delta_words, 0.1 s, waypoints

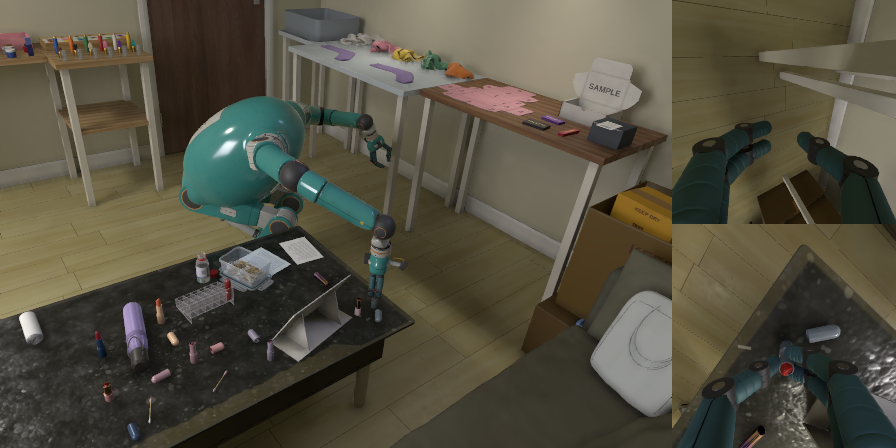R 185 970 1228, 2 100 1, -21 1 -98, 4, tips 0 -11 144, 12 9 146, -12 10 146. L 295 977 2235, 48 87 13, 74 -48 47, 27, tips 0 23 145, 12 -21 146, -12 -21 146. Base. Camera 1438, 3 51 86, 100 -6 0

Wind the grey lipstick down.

R right 1 down 3 tipaway 1 cw 55 tipleft 1 close 4t500507497i500495497m500493498 L up 1 near 1 tipaway 0 open 1t500501499i500500500m500500500 B500500500
